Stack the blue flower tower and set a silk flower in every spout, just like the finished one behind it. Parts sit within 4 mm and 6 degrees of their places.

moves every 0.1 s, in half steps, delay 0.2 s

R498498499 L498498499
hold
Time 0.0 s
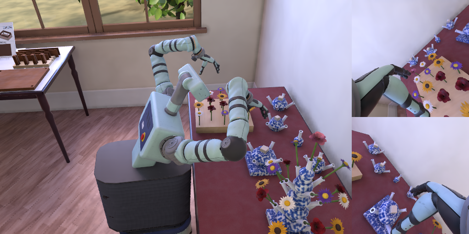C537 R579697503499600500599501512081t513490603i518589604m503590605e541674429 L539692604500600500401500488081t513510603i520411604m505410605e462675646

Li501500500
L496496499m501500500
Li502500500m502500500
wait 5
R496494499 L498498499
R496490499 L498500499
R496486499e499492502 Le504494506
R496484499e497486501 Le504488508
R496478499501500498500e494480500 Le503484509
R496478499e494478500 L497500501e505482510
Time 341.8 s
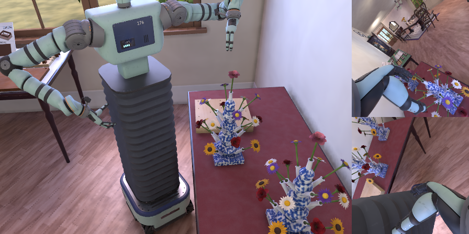C537 R412696519564523573525584452081t513490603i518589604m503590605e320625519 L554630555499600493519507598063t513499604i520423605m506423605e553622643

L478516561504516500500e457530534
L485514535
L494508512504504502500
hold
hold
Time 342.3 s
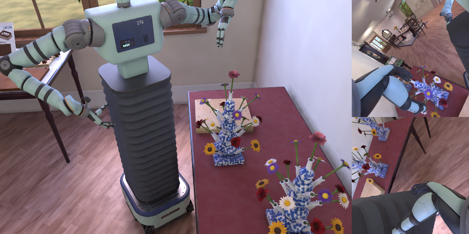C537 R412696519564523573525584452081t513490603i518589604m503590605e320625519 L548633569498600494530506595063t513499604i520423605m506423605e543629651

hold
hold
hold
hold
hold
hold
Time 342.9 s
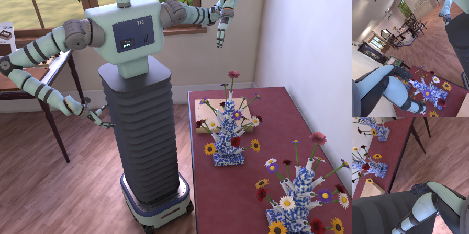C537 R412696519564523573525584452081t513490603i518589604m503590605e320625519 L549634569498600495530505595063t513499604i520423605m506423605e543629651

hold
hold
hold
hold
hold
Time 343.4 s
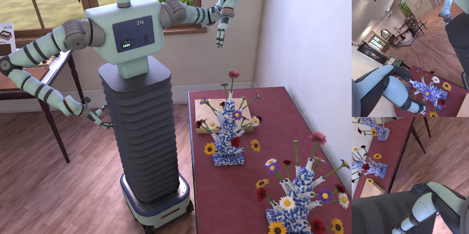C537 R412696519564523573525584452081t513490603i518589604m503590605e320625519 L549634569498600495530505595063t513499604i520423605m506423605e543629651

hold
hold
hold
hold
hold
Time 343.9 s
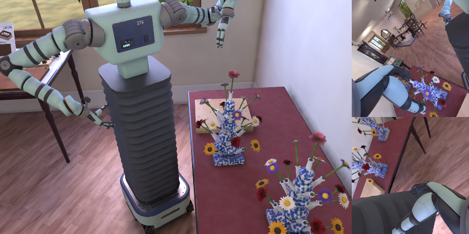C537 R412696519564523573525584452081t513490603i518589604m503590605e320625519 L549634569498600495530505595063t513499604i520423605m506423605e543629651

done
